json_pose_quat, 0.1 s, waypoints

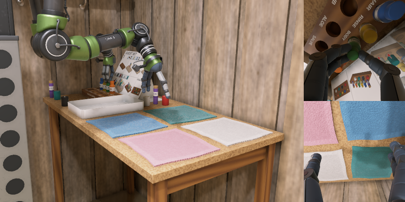R 399 -280 948, 17 0 -98, 0 100 0, 126, tips 0 -75 146, 12 74 147, -12 74 147. L 502 339 906, -5 -3 -100, 82 56 -6, 12, tips 0 15 145, 12 -14 146, -12 -14 146. Base. Camera -261 -1185 1167, 56 80 -22, 82 -58 1
{"right": {"position": [0.399, -0.280, 0.948], "rotation": [0.087, -0.001, 0.996, 0.000], "gripper": 0.126, "thumb": [0.000, -0.075, 0.146], "index": [0.012, 0.074, 0.147], "middle": [-0.012, 0.074, 0.147]}, "left": {"position": [0.502, 0.339, 0.906], "rotation": [0.014, -0.467, -0.884, 0.025], "gripper": 0.012, "thumb": [0.000, 0.015, 0.145], "index": [0.012, -0.014, 0.146], "middle": [-0.012, -0.014, 0.146]}, "base": [0.000, 0.000, 0.000]}

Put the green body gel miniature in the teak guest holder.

{"right": {"rotation": [0.087, -0.001, 0.996, -0.001]}, "left": {"position": [0.501, 0.338, 0.905], "gripper": 0.000, "thumb": [0.000, 0.003, 0.140], "index": [0.012, -0.005, 0.143], "middle": [-0.012, -0.004, 0.143]}}
